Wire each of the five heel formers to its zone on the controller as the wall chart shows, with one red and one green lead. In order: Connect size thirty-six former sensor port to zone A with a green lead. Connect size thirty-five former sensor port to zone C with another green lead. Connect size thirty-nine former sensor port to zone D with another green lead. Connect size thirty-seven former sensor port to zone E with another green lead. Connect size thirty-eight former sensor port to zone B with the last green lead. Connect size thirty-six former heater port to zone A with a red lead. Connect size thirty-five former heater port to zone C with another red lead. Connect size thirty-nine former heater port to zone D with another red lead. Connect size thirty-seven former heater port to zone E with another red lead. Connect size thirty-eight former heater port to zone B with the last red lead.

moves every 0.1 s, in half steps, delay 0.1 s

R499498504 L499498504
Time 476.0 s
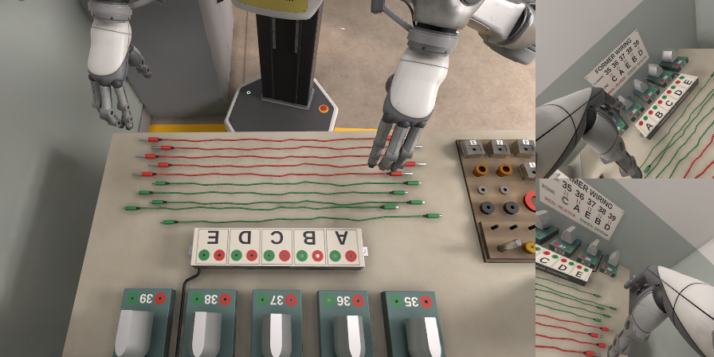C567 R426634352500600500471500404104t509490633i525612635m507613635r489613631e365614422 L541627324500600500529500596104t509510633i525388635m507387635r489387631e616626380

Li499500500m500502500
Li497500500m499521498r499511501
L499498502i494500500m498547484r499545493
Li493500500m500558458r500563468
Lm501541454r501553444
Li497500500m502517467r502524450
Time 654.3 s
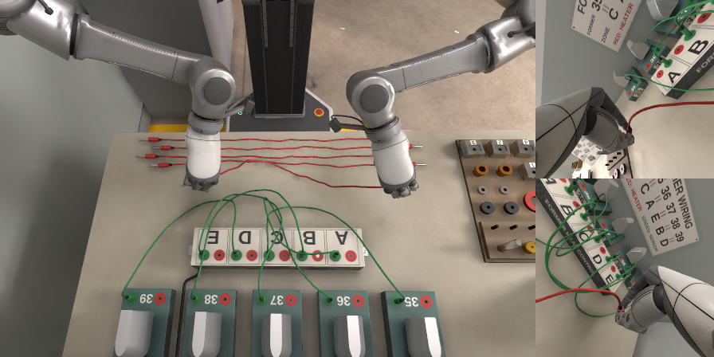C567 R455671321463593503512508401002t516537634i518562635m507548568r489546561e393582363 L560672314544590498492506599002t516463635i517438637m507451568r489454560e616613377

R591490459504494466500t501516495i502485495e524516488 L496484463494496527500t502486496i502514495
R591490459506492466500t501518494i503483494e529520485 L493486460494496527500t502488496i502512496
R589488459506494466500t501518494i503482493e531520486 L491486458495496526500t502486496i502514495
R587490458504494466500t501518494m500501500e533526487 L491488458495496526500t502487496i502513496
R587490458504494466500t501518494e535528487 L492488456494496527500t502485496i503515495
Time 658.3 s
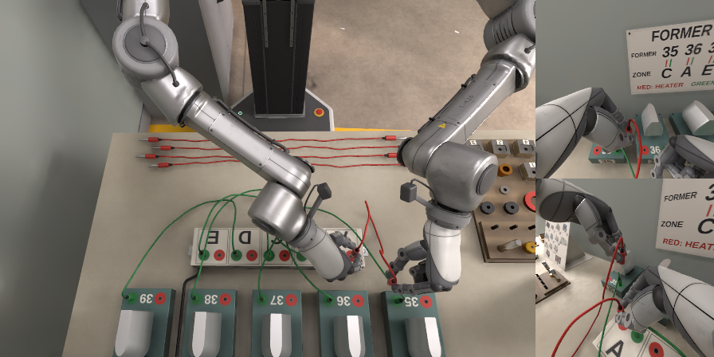C567 R534682283557578525536504407003t516537634i517562635m507549568r489546560e440610356 L548663266456588484471503596002t516462635i517437637m507451568r489453560e611619376

R498506506t499508498 Lt506489497
R498506506t499508497 Lt506489497
R498504506t499508497 Lt506489497
R498504506t499508497 Lt506489497
R496506505500502500500t499508498 Lt506489497
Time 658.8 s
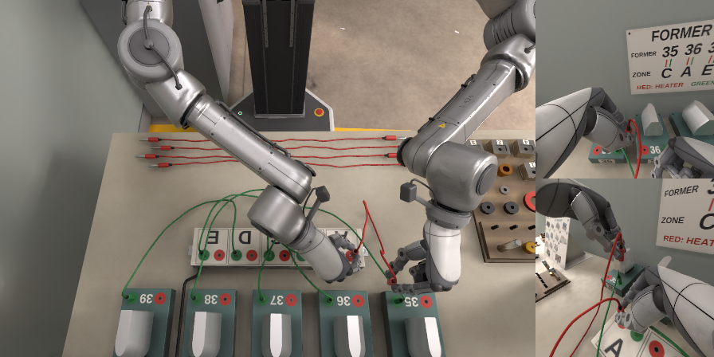C567 R534684283557578526536504407003t516537634i517562635m507549568r489546560e441612357 L548663266456588484471503596002t516462635i517437637m507451568r489453560e611619376

R496504507t499508498 Lt506489497
Rt499508498 Lt506489497
Rt499508498 Lt506489497
R498498506t499508498 Lt506489497
Rt499508498 Lt506489497
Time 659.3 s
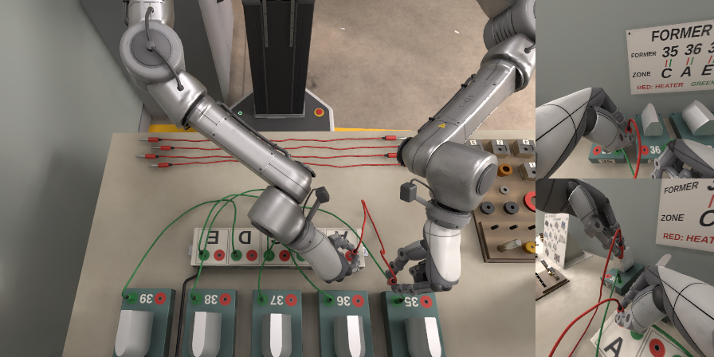C567 R534686283557578525535504407003t516536634i517562635m507549568r489546560e441613357 L548663266456588484471503596002t516462635i517437637m507451568r489453560e611619376

Rt499508497 Lt506489497
Rt499508497 Lt506489497
Rt499507498i501494498 Lt506489497
Rt500503500i501498499 Lt506489497
Rt500500501i500501500 Lt506489497
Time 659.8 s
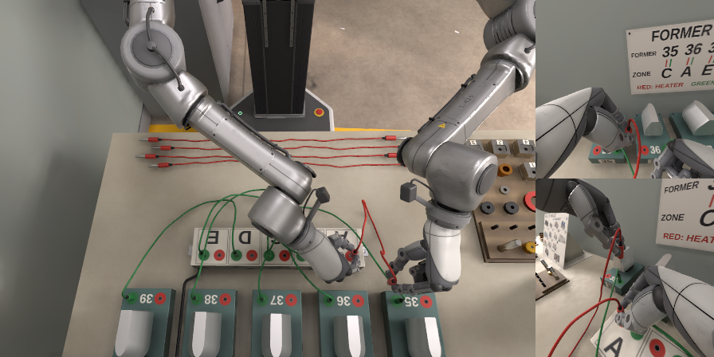C567 R534686283557578525535504407003t516536634i517562635m507549568r489546560e442613357 L548663266456588484471503596002t516462635i517437637m507451568r489453560e611619376

R498492508t500499500 Lt505489497
R498490508i499501500 Lt505489497
R500486506t500499500 Lt506489497
R502484509t500498500i500502500 Lt506489497
R502484509t500498500i500502500 Lt506489497
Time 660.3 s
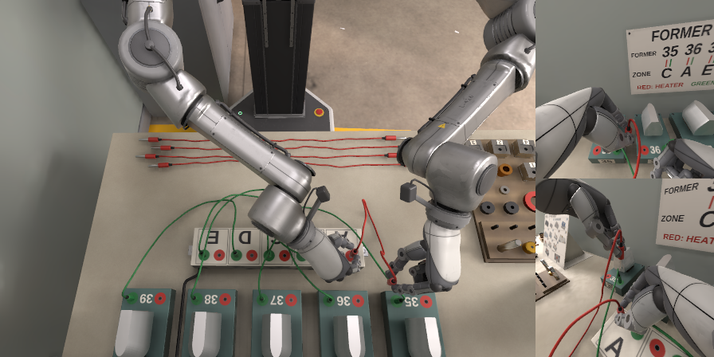C567 R534685283557578525535504407006t516535634i517564635m507549568r489546560e441612357 L548663266456588484471503596002t516462635i517437637m507451568r489453560e611619376

R500488508 Lt505489497
R498492508i499502500m500499503r500499503 Lt505489497
Rm500500504r500499506 Lt506489497
Rm500499507r500499506 Lt506489497
R498496506i500501500m500499504r500499506 Lt506489497
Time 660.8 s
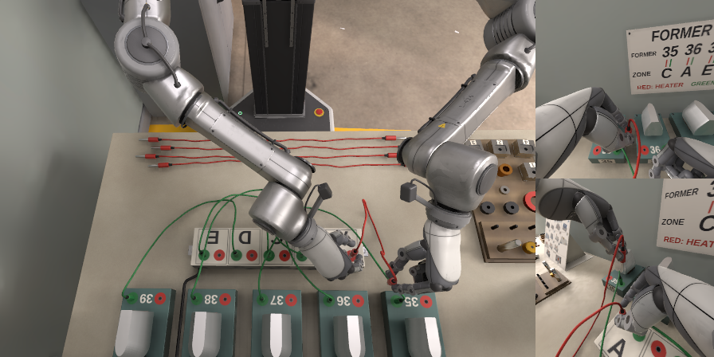C567 R535683284557578525535504407009t516533634i517567635m507548570r489545563e440611356 L548663266456588484471503596002t516462635i517437637m507451568r489453560e611619376

Rt500502500i500499500m500499508r500498506 Lt505489497
Rt501506500i501496500 Lt505489497
R496494505 Lt505489497
Rt501505500i500495500 Lt506489497
Rt501505500i500496500 Lt506489497
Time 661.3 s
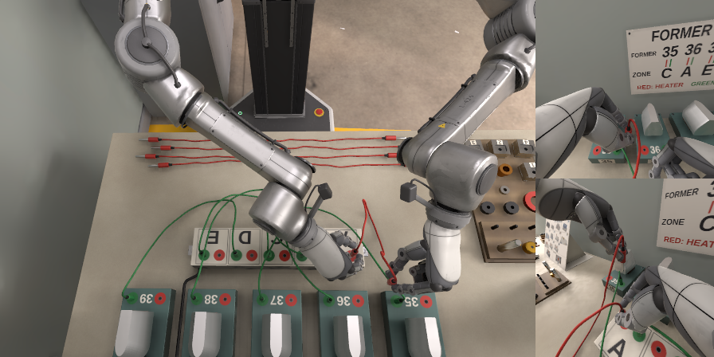C567 R535683284557578525535504407001t516538634i517564635m507547580r489543571e440611356 L548663266456588484471503596002t516462635i517437637m507451568r489453560e611619376

Ri500496500 Lt505489497
R498498506t500501500i500498500 Lt505489497
Rt500504498i501495498m500500499 Lt505489497
R497502503t501508497i502491497m500500496r500500497 Lt505489497
R497506503t501510497 Lt505489497
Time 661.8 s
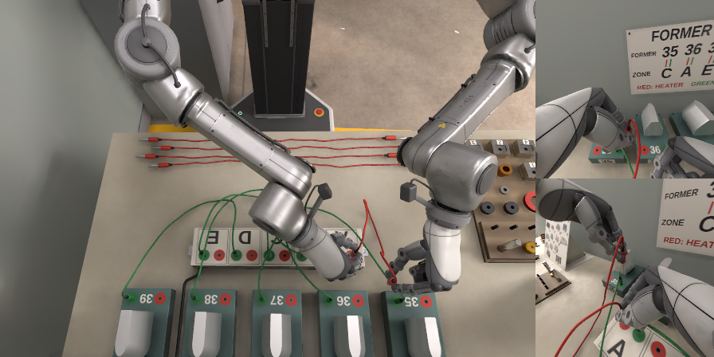C567 R535683284557578525536504407000t517540634i517560635m507547580r489543571e440611356 L548663266456588484471503596002t516462635i517437637m507451568r489453560e611619376

R496508505t501510497i501491497m500500497r500500497 Lt505489497
R498508506t501511496i501490496m500500497r500500497 Lt505489497
R498508506t501512496i501488496m500500497r500500497 Lt505489497
R498510508t501512496m500500497r500500497 Lt505489497
R498512508t501513496m500500497r500501497 Lt505489497
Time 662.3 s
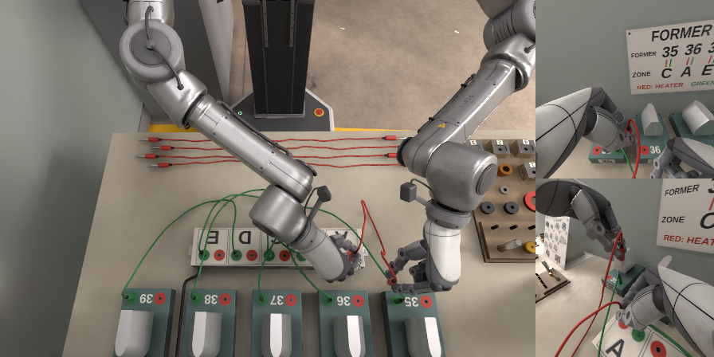C567 R535685283557578525536504407000t517541634i517559635m507547574r489543566e442613357 L548663267456588484471503596002t516462635i517437637m507451568r489453560e611619375

R496514505t501513496m500500497r500501497 Lt505489497
R496516505t501513496m500500497r500501497 Lt505489497
R498516506t501513496m500500497r500501498 Lt505489497
R498516506t501513496m500501497 Lt505489497
R498516508t501514496i502489496r500501499 Lt505489497
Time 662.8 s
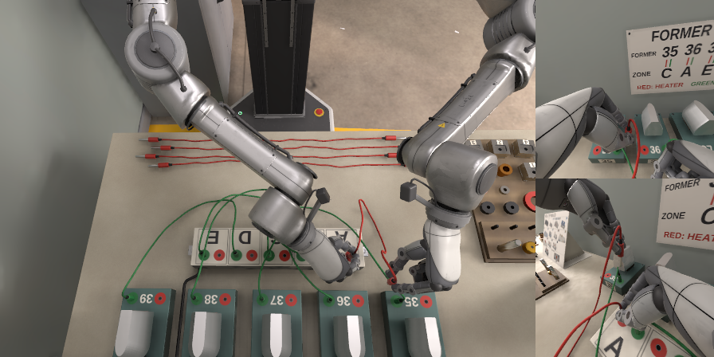C567 R535687283558578525536504407000t517541634i518559635m507548569r489545561e443616358 L548663267456588484471503596002t516462635i517437637m507451568r489453560e611619375

R498516508t501514496r499502499 Lt505489497
R498518506t501514496 Lt505489497
Rt502514495 Lt505489497
Rt502514495 Lt505489497
Rt502514495 Lt505489497
